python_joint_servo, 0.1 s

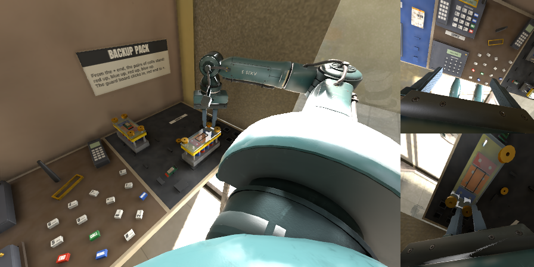R joints 49 95 -45 111 -86 92 69, 343 -467 101, 0 0 -100, 78 62 0, 22. L joints 126 25 -103 82 -58 98 -124, 467 105 283, 0 0 -100, 0 -100 0, 110. Torso joints 262. Base. Head -53 39. Camera 81 -68 439, 47 -62 -63, -80 -61 0
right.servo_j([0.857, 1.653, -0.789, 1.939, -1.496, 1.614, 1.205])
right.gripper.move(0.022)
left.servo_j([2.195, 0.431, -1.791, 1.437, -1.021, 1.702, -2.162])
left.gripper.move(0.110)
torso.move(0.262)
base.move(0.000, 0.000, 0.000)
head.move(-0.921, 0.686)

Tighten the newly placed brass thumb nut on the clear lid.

right.servo_j([0.844, 1.655, -0.778, 1.937, -1.495, 1.604, 1.691])
right.gripper.move(0.012)
left.servo_j([2.195, 0.431, -1.791, 1.435, -1.021, 1.702, -2.162])
